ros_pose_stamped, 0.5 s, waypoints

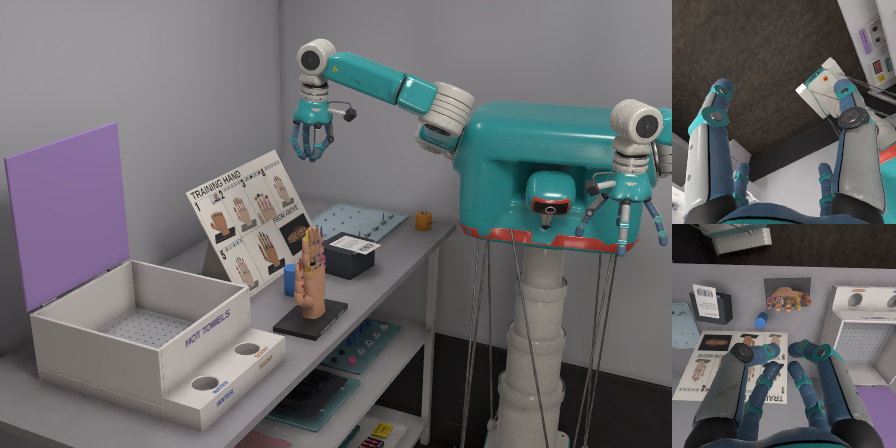R 332 -503 403, -3 -9 -100, 59 -80 5, 17, tips 0 -15 123, 15 0 123, 0 15 123, -15 0 123. L 488 148 348, 0 0 -100, 0 -100 0, 126, tips 0 73 123, 73 0 123, 0 -73 123, -73 0 123. Base. Camera 2011 64 921, -89 -27 -36, -29 96 0
right_pose: {position: {x: 0.3317, y: -0.5033, z: 0.4026}, orientation: {x: 0.949, y: 0.312, z: -0.030, w: 0.036}}
right_gripper: {position: 0.0167}
right_thumb: {thumb_x: 0.0000, thumb_y: -0.0152, thumb_z: 0.1228}
right_index: {index_x: 0.0153, index_y: 0.0000, index_z: 0.1232}
right_middle: {middle_x: 0.0000, middle_y: 0.0149, middle_z: 0.1232}
right_ring: {ring_x: -0.0155, ring_y: 0.0000, ring_z: 0.1232}
left_pose: {position: {x: 0.4884, y: 0.1479, z: 0.3481}, orientation: {x: -1.000, y: 0.000, z: 0.001, w: 0.000}}
left_gripper: {position: 0.1261}
left_thumb: {thumb_x: 0.0000, thumb_y: 0.0727, thumb_z: 0.1231}
left_index: {index_x: 0.0728, index_y: 0.0000, index_z: 0.1231}
left_middle: {middle_x: 0.0000, middle_y: -0.0728, middle_z: 0.1231}
left_ring: {ring_x: -0.0728, ring_y: 0.0000, ring_z: 0.1231}
base: {forward: 0.0000, left: 0.0000, turn_left: 0.000}

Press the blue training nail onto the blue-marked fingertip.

right_pose: {position: {x: 0.2274, y: -0.5009, z: 0.4528}, orientation: {x: 0.949, y: 0.312, z: -0.026, w: 0.032}}
right_gripper: {position: 0.0165}
right_thumb: {thumb_x: 0.0000, thumb_y: -0.0158, thumb_z: 0.1228}
right_index: {index_x: 0.0158, index_y: 0.0000, index_z: 0.1231}
right_middle: {middle_x: 0.0000, middle_y: 0.0147, middle_z: 0.1232}
right_ring: {ring_x: -0.0158, ring_y: 0.0000, ring_z: 0.1230}
left_pose: {position: {x: 0.4884, y: 0.1478, z: 0.3483}, orientation: {x: -1.000, y: 0.000, z: 0.000, w: 0.000}}
